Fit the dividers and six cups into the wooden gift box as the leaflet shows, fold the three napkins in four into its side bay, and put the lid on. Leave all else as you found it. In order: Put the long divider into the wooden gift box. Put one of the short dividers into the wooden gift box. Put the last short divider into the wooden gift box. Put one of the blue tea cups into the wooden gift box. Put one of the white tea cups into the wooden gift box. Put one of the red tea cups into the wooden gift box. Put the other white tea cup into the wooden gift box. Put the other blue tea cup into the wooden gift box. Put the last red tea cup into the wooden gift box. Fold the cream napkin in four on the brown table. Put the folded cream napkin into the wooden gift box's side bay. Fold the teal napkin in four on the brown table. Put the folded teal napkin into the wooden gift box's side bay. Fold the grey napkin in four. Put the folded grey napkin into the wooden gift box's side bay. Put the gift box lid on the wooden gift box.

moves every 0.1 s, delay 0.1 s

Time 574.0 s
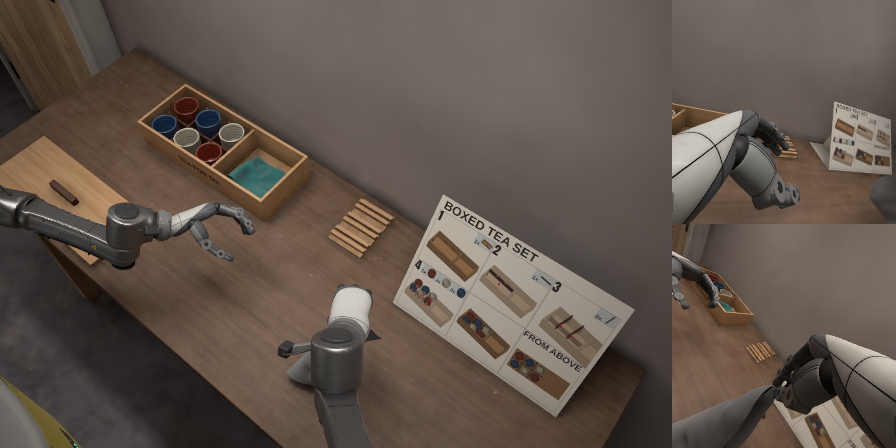C556 R494758371506598520525479594000t518546633i526559636m506557634r489553631e495675258 L437780425575555463447515416055t513485634i525414636m506414636r489413631e299756437

R494485508503507499500t501510497e502501505
R494485508503507500500t501510496e502502506
R494485508502507500500t501510496e503503507
R494486509502507499500t501510496e503503509
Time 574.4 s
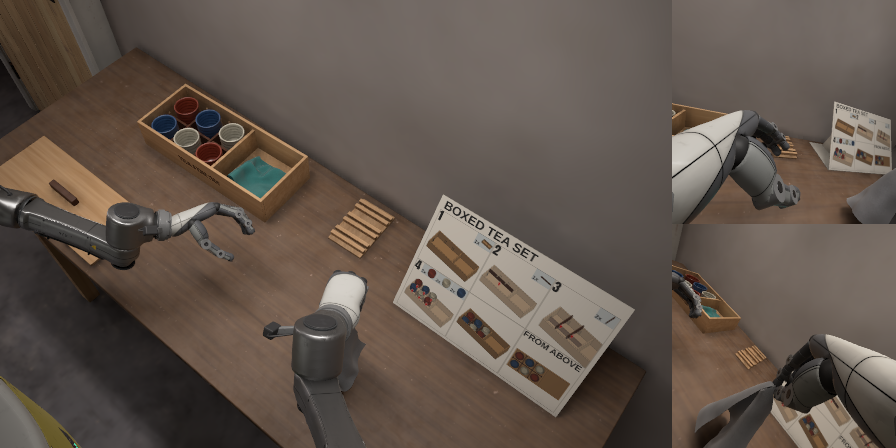C556 R492752375509597523535476590000t518546633i526559636m506557634r489553631e495675259 L437780425575555463447515416055t513485634i525414636m506414636r489413631e299756437

R493486509502506499500t501510496e503503510
R492486509502506499500t501510496e501500512
R493486510502506499500t501510496
R493486510502506498500t501510496
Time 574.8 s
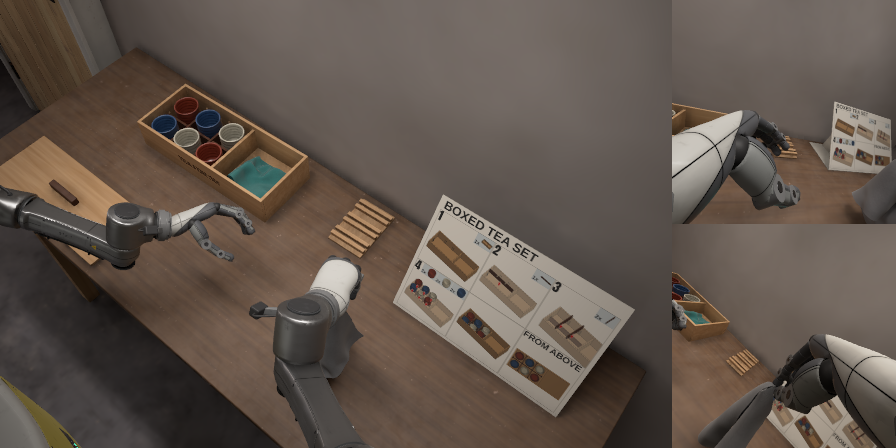C556 R490747379511596524542473587000t518546633i526559636m506557634r489553631e496675264 L437780425575555463447515416055t513485634i525414636m506414636r489413631e299756437

R492486510502506498500t501510496
R492487510502506499500t501510496
R492487511502506499500t501510496
R493487511502506499500t501510496
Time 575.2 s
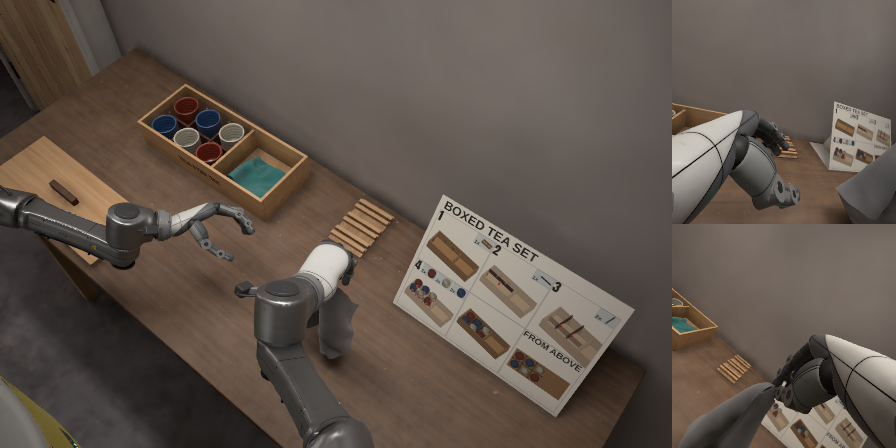C556 R487741384515595526549470582000t518546633i526559636m506557634r489553631e494671270 L436780425575555463447515416055t513485634i525414636m506414636r489413631e299756437

R493488510502506498500t501510496
R493488510502506498500t501510496
R493488509501505499500t501510496e492489518
R494490507501504499500t501510496e493490515
